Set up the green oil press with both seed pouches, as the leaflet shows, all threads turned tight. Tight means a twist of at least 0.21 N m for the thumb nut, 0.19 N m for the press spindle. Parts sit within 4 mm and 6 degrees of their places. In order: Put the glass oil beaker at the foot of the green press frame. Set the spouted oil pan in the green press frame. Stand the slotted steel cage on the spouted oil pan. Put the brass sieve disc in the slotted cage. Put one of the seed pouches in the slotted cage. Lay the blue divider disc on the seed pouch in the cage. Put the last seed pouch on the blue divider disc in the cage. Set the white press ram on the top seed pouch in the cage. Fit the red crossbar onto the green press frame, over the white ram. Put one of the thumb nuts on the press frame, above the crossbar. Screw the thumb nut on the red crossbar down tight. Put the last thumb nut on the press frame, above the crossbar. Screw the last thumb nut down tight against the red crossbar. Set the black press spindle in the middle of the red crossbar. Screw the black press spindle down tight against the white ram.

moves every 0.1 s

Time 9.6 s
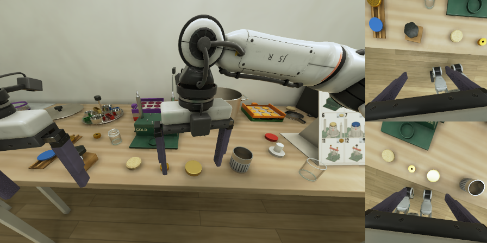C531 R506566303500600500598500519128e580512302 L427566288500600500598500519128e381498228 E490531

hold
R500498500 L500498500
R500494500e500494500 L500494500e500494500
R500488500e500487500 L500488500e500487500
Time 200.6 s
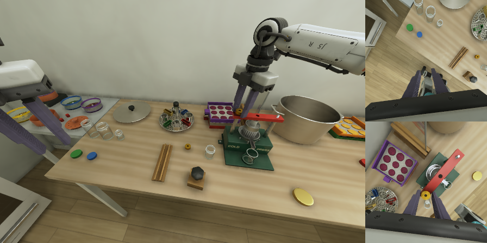C541 R557577349500600500548500413037e600518288 L425559293500600500581500558036e370519249 E500541

R500500500500448500500
R500500500500449500500
R500500500500449500500
R500500500500449499500
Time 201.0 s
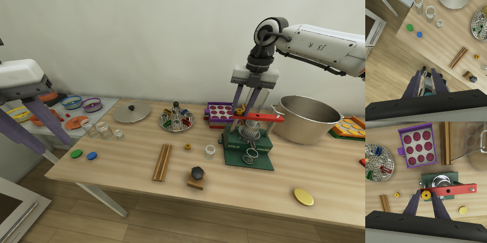C541 R557577349500600500596500473037e601520288 L425559293500600500581500558036e370519249 E500541

R500500500500453499500
R500500500500471500500e499498501
R500500500500490500500
hold
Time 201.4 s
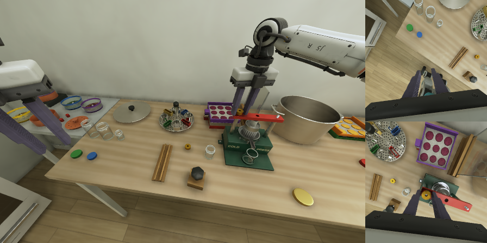C541 R557577349500600500600500508037e600520288 L425559293500600500581500558036e370519249 E500541

R500500500500500500482
hold
hold
hold
hold
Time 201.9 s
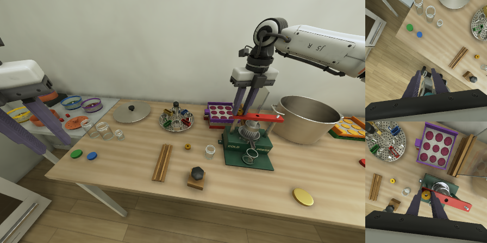C541 R557577349500600500600500508029e600520288 L425559293500600500581500558036e370519249 E500541

hold
R499500500500504500500
R499500500500522500500
R499500500500541500500
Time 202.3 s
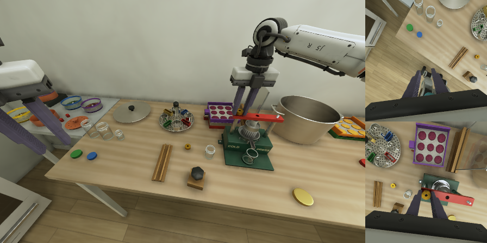C541 R557577349500600500599500485029e600520288 L425559293500600500581500558036e370519249 E500541

R500500500500549500500
R500500500500550500500
R500500500500551500500
R500500500500551500500e500495498
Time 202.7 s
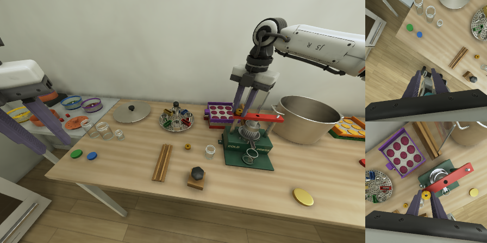C541 R557577349500600500560500420029e600520288 L425559293500600500581500558036e370519249 E500541

R500500500500551500500
R501500500500551500500
R501500499500551500500
R501500499500551500500
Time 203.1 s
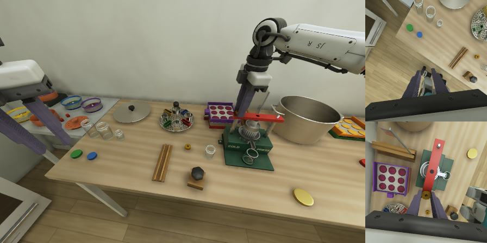C541 R557577349500600500487500401029e600518288 L425559293500600500581500558036e370519249 E500541

R501500499500551500500e500494498
R501500499500551500500
R501500498500551500500
R501500498500551500500
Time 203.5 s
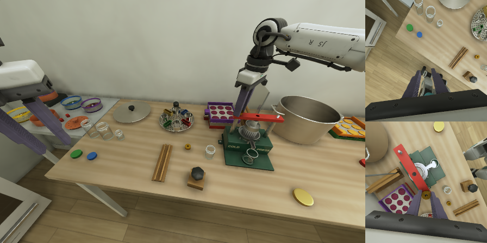C541 R557577349500600500421500438029e600516287 L425559293500600500581500558036e370519249 E500541

R500500498500551500500
R500500498500551500500
R500500498499551500500e498493498
R500500497499551500500
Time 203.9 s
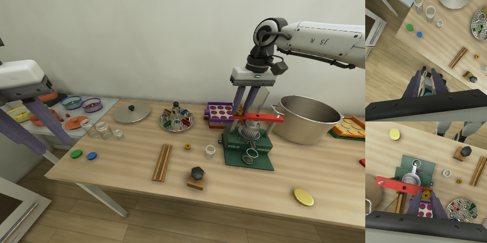C541 R557577350500600501401500512029e599514287 L425559293500600500581500558036e370519249 E500541

R500500497499551500500
R499500497499550500500
R499500498499550500500
R499500498499551500500
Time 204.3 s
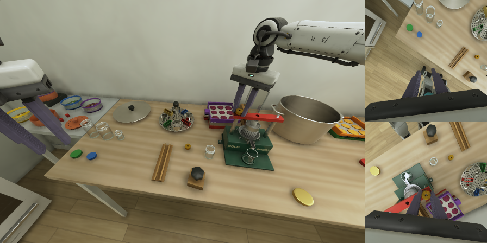C541 R558577350500600500437500578029e599512286 L425559293500600500581500558036e370519249 E500541

R499500498499551500500
R498500498500549500500e498492498
R498500498500543500500
R498500499500535501500
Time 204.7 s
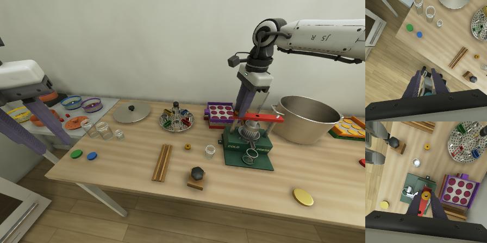C541 R557577349500600500501500600029e598510286 L425559293500600500581500558036e370519249 E500541

R500500499499527501500
R500500499499522500500
R500500499500518500500
R500500499500515500500
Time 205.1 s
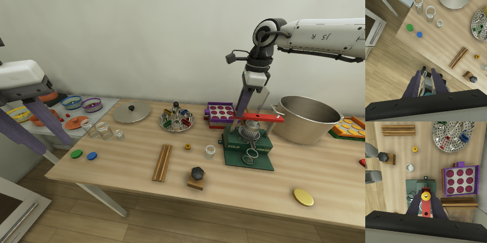C541 R557577349500600501531500595029e598509286 L425559293500600500581500558036e370519249 E500541

hold
R501500498499503500500
hold
hold
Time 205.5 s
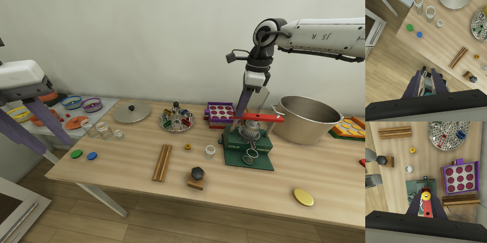C541 R557577349500600500535500594029e598509285 L425559293500600500581500558036e370519249 E500541

R500500499500510500500
R500500499500518500500
R500500499499513500500
hold
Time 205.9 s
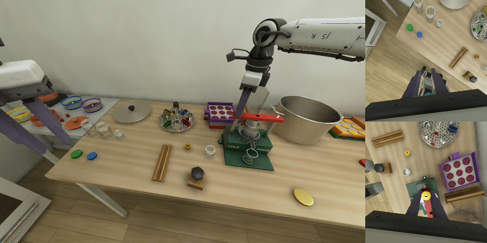C541 R557577349500600500550500586029e597508286 L425559293500600500581500558036e370519249 E500541

R500500499500501500500
hold
hold
R500500499500500500511
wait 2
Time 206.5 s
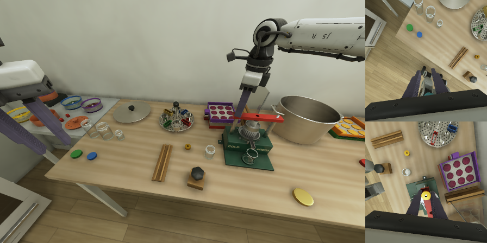C541 R557577349500600500551500586029e597508285 L425559293500600500581500558036e370519249 E500541

hold
hold
hold
R500498500
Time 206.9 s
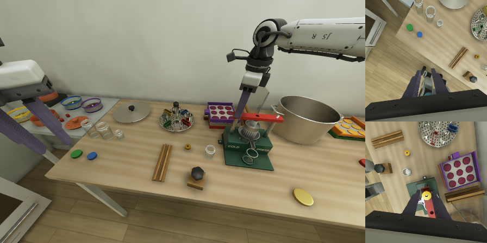C541 R557577349500600500551500586040e597508285 L425559293500600500581500558036e370519249 E500541

R500489500
R499480500500499500508
R492478499500496500500
R484482497500493500500
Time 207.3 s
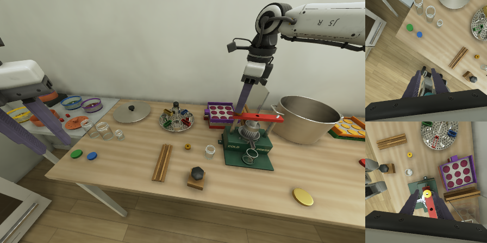C541 R555569349500600500548500588048e596506285 L425559293500600500581500558036e370519249 E500541

R472490496500489500500
R462499494500486500500e479494508
R458509493500484499500
R459517494500483500500
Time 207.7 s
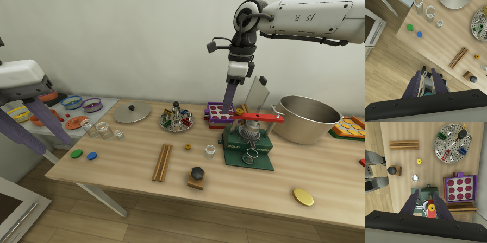C541 R539570346500600500527500596048e588503288 L425559293500600500581500558036e370519249 E500541

R462525494499483501500
R465529495500483501500
R468532495500483500500
R470535495500483500500
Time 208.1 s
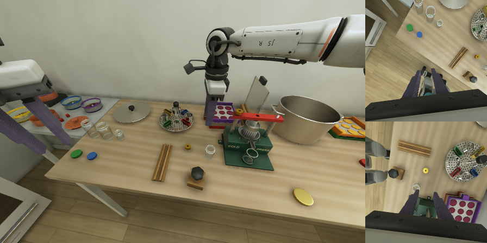C541 R524583343500600499501501600048e580508293 L425559293500600500581500558036e370519249 E500541

R472537496500484501500
R475536496501484501500
R478534496501485500500
R480531497500486500500
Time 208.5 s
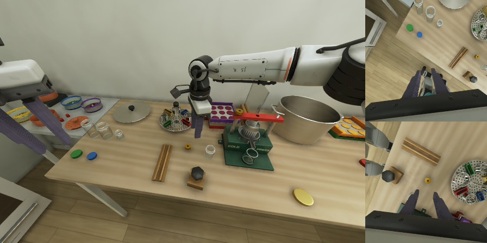C541 R514597342500600500480500598048e573516297 L425559293500600500581500558036e370519249 E500541

R483526498500489500500
R486521498500491501500
R489516499500492501500
R492512499500494500500
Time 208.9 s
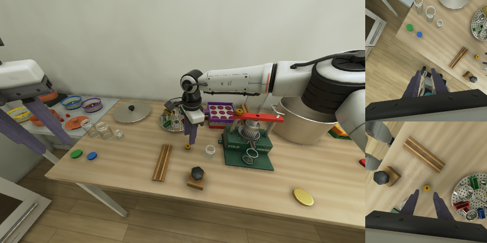C541 R507607341500600499465501594048e568522299 L425559293500600500581500558036e370519249 E500541

R495506499
hold
R500500500
hold
hold
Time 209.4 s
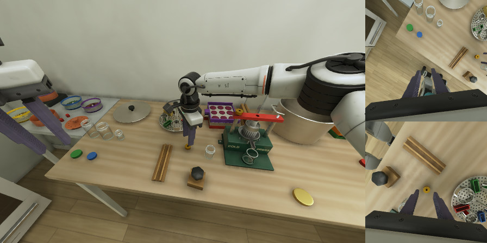C541 R506609340500600499463501593048e566523300 L425559293500600500581500558036e370519249 E500541

R500510501
R501519502
R500523501
R500522501
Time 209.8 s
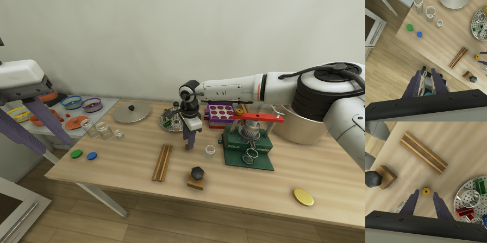C541 R506617341500600499463501593048e565527300 L425559293500600500581500558036e370519249 E500541

R500519500
R500516500
R500513500
R500511500
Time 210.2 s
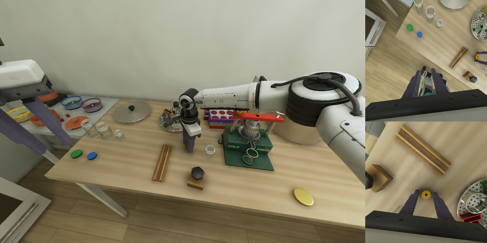C541 R506624341500600499463501593048e565531301 L425559293500600500581500558036e370519249 E500541

hold
hold
R500500500501500500474
hold
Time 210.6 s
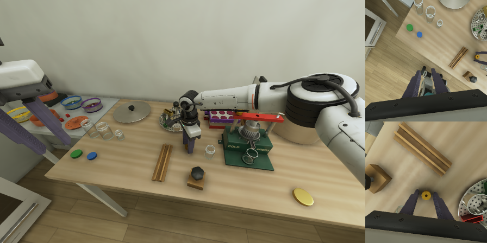C541 R506624341500600500463500593048e565532301 L425559293500600500581500558036e370519249 E500541

hold
hold
hold
hold
hold
R500500500500500500504
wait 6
R500488500
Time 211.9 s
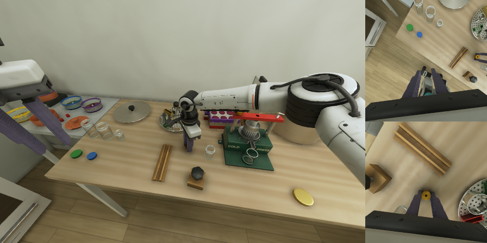C541 R506624341500600500463500593029e565532301 L425559293500600500581500558036e370519249 E500541

R500475500
R502464500
R504458498499501500500
R514456495499503500500
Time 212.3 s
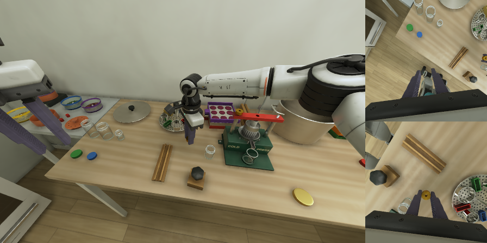C541 R508608341500600500464500593029e567524300 L425559293500600500581500558036e370519249 E500541

R525458490500506500500e528471489
R535464487500508500500e535473486
R541471485499508500500e539479483
R544476484499508500500
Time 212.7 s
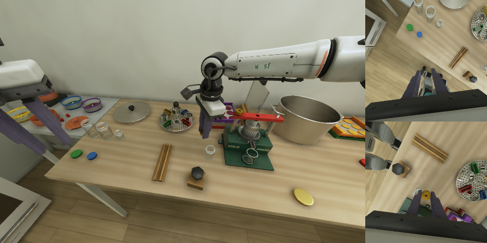C541 R524592335499600501475499597029e583512294 L425559293500600500581500558036e370519249 E500541

R546479484499507500500
R548480487499507499500
R549481491499508499500
R549481497499508499500
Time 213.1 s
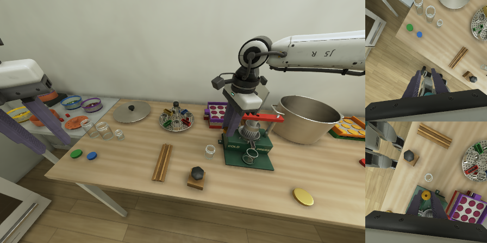C541 R545583330500600500486500599029e601508283 L425559293500600500581500558036e370519249 E500541

R550481502499508500500
R549481506500508500500
R548480510500507499500
R547480514500507499500
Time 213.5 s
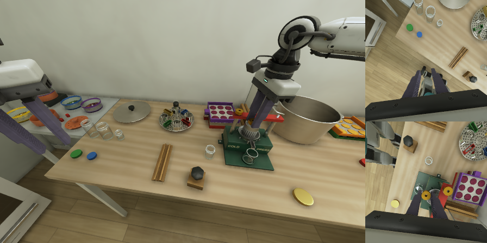C541 R566574334499600500498500600029e612509275 L425559293500600500581500558036e370519249 E500541

R545482517500508499500e506497492
R541484518500507499500
R536484517500506499500
R530487514500505499500
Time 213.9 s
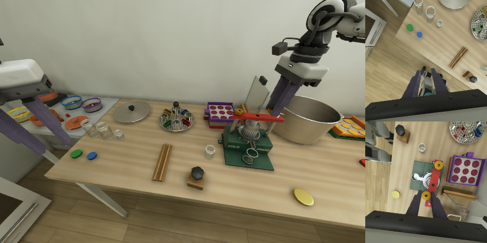C541 R584567341499600500508501600029e613508273 L425559293500600500581500558036e370519249 E500541

R525490512500504499500
R520492509500503499500
R514494507501502500500
R507497503
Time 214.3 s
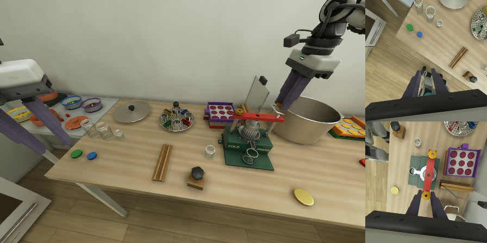C541 R591564345499600500512500599029e612508274 L425559293500600500581500558036e370519249 E500541

R502499501
R500499500
hold
hold
R500500500500501500500
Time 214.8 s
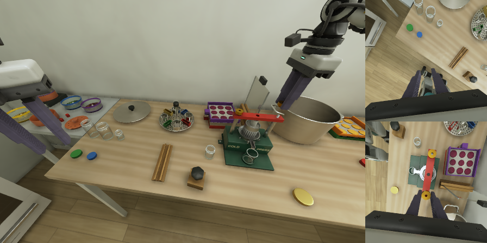C541 R592564345500600500512500599029e613508274 L425559293500600500581500558036e370519249 E500541

hold
hold
R503505500
R505510499
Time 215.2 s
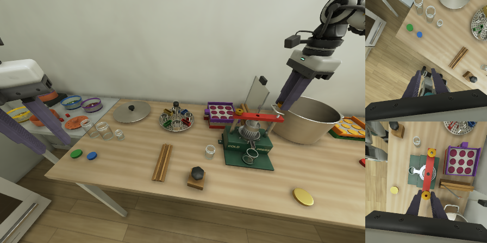C541 R592565345500600500513500599029e613508273 L425559293500600500581500558036e370519249 E500541

R506513499
R505512499
R504512499
R503512500
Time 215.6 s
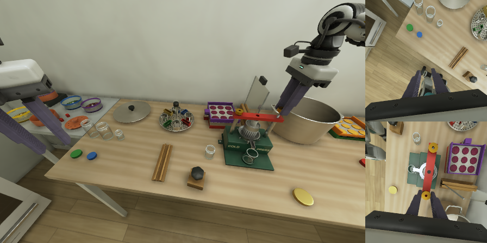C541 R594571345500600500513500599029e615511273 L425559293500600500581500558036e370519249 E500541

R501510500
R500507500
R500505500
R500505500
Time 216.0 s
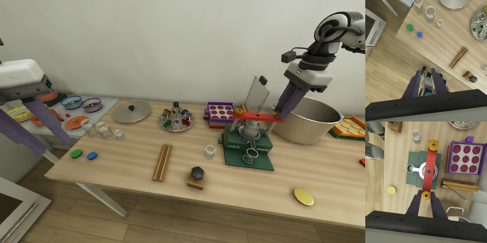C541 R595574345500600500513500599029e616512273 L425559293500600500581500558036e370519249 E500541

R500504500
R500503500
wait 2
R500501500500500500510
R500501500500500500508
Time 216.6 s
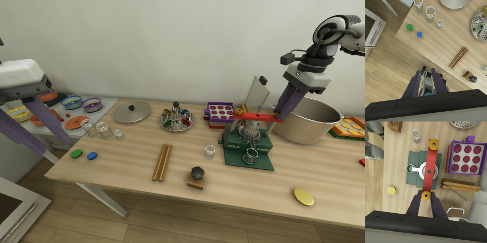C541 R595575345500600500513500599029e616513273 L425559293500600500581500558036e370519249 E500541

hold
hold
R500500500500496500500
R500499500500478500500
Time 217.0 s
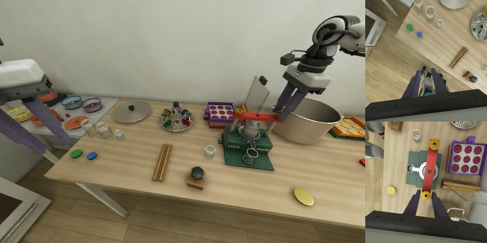C541 R595576345500600500510500599037e616513273 L425559293500600500581500558036e370519249 E500541

R500500500500459500500e500500501
R500500500500451500500
R500500500500449500500
R500500500500448500500
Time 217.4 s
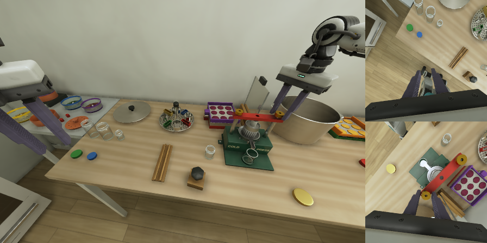C541 R595576345500600500445500583037e616514273 L425559293500600500581500558036e370519249 E500541

R500500500500449500500
R500500500500449500500
R500500500500449500500e500501500
R500500500500449500500
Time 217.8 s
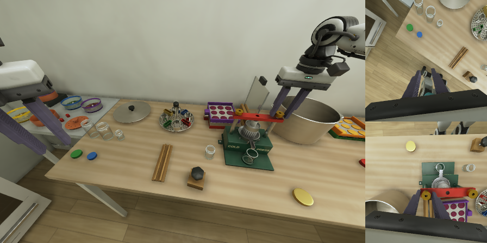C541 R595576345500600499404500529037e616516273 L425559293500600500581500558036e370519249 E500541

R500499500500449500500
R500500500500449500500
R500500500500448500500
R500501500500448500500e501501499
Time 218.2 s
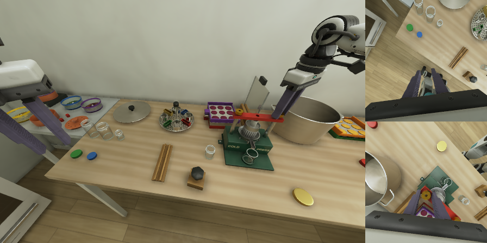C541 R595576345501600500417500445037e617517274 L425559293500600500581500558036e370519249 E500541

R500501500500449500500
R500499500500449500500
R500500500500449500500
R500500501500449500500
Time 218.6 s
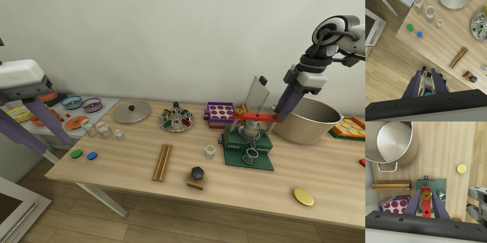C541 R595576345500600501480501402037e617518273 L425559293500600500581500558036e370519249 E500541

R500500500499449500500
R500500500499449500500e500501499
R500500500500449500500
R500500500500449500500
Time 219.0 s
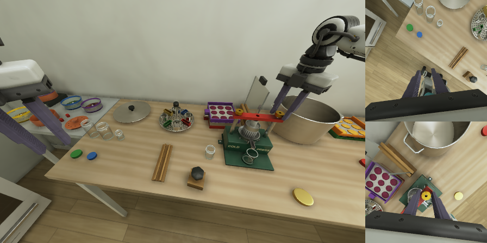C541 R595576345500600500555500416037e617519274 L425559293500600500581500558036e370519249 E500541

R500500500500452500500
R500500500500470500500
R500500500
R500500500500499500500
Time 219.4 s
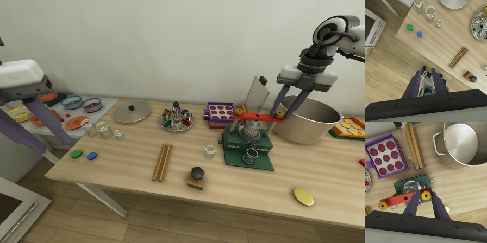C541 R595576345500600500586500449037e618520274 L425559293500600500581500558036e370519249 E500541

R500500500500500500483
hold
hold
hold
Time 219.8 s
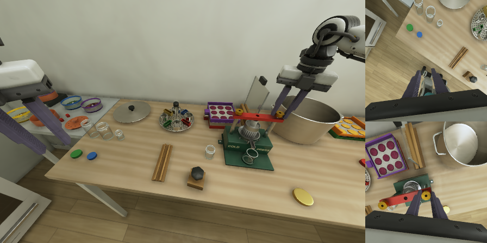C541 R595576345500600500586500450029e618520274 L425559293500600500581500558036e370519249 E500541

R500500500500504500500
R500500500500522500500e500496498
R500500500500541500500
R500500500500550500500
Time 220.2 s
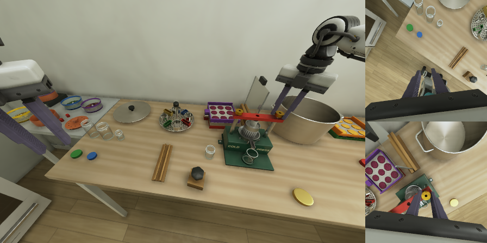C541 R595576345500600500558500418029e618519274 L425559293500600500581500558036e370519249 E500541

R500500500500551500500
R500500500500551500500
R500500500500552500500e499495499
R500500500500552500500
